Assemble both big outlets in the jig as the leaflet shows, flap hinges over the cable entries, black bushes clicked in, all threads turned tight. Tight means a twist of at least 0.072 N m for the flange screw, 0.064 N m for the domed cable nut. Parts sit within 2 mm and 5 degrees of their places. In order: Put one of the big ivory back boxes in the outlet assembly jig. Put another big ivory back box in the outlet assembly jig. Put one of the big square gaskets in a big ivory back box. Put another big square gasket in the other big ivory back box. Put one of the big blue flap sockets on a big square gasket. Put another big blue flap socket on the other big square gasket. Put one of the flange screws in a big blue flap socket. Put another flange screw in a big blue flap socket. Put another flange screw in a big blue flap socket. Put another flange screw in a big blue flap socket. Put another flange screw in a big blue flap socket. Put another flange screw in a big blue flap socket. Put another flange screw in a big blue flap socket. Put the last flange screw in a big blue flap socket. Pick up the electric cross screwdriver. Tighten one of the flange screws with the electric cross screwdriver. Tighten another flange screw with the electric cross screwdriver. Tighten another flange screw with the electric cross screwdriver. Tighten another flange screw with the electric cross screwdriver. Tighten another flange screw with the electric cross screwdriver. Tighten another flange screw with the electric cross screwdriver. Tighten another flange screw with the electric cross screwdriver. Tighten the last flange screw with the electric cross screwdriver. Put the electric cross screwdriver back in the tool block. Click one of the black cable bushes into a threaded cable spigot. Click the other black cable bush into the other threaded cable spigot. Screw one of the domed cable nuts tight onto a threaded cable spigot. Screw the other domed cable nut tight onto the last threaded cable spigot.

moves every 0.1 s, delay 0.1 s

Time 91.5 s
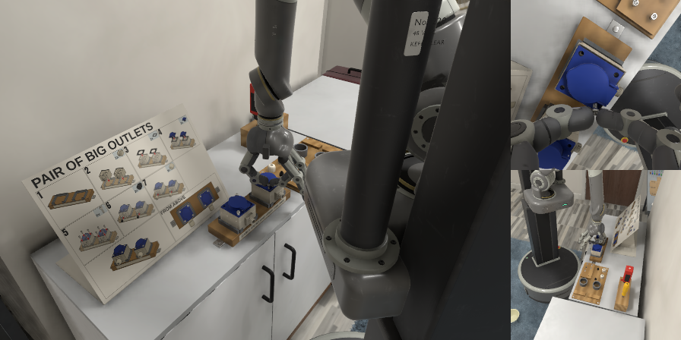C536 R510644436500600500598500482001t500486658i530600673m500510660r470600674e528482397

hold
hold
R503504499
R504506499t500503498m500496498
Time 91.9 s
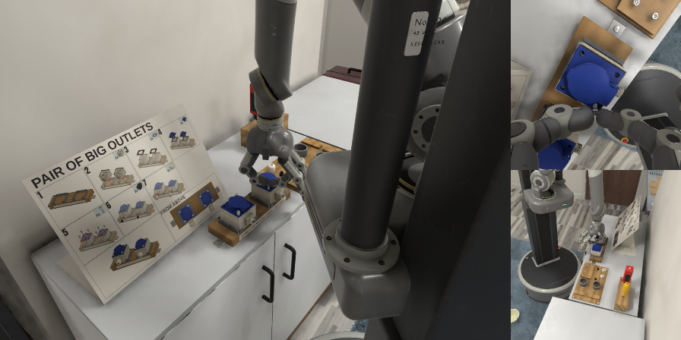C536 R510644436500600500598500482001t500486658i530600673m500510660r470600674e528482397

R504506499t500501500m500498500
Rt500499500m500501500
R501505499t500497501m500502501
Rt500495501m500503501
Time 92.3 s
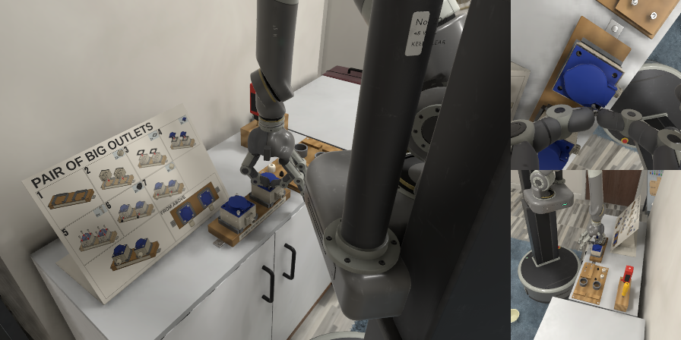C536 R511645436500600500598500481002t500486658i530600673m500511660r470600674e528482398

Rt500495501m500504501
Rt500494500i500512493m500506500r500512493
Rt500497500i500515491m500504500r500518489
Rt500499499i500515490r500518488
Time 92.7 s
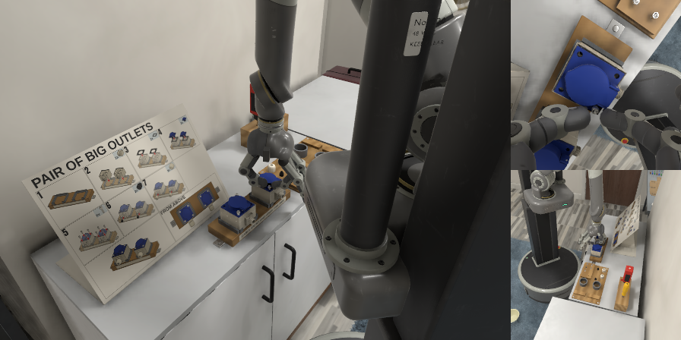C536 R511646436500600500598500482012t500481658i530603672m500516661r470603672e528483399

Ri500512492r500513490
R503500500i500509493
R505494502i500507495m500500499r500505496
R510488508
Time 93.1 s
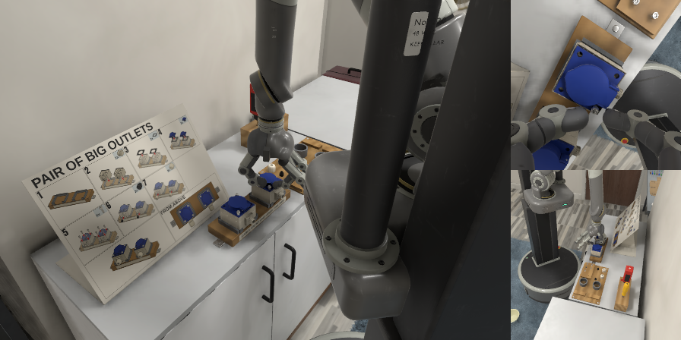C536 R511645436500600500598500482015t500480657i530622660m500518661r470622659e528483399

R522491521i500505496
R534498535e501513523
R542506545i500502498
R545512547
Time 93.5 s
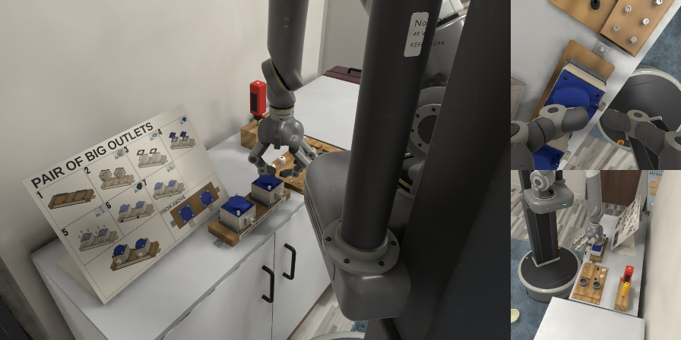C536 R519641445500600501598500482015t500480657i530624658m500518660r470625657e534481402

R544519545
R542525543
R533532534
R523535523500500500500
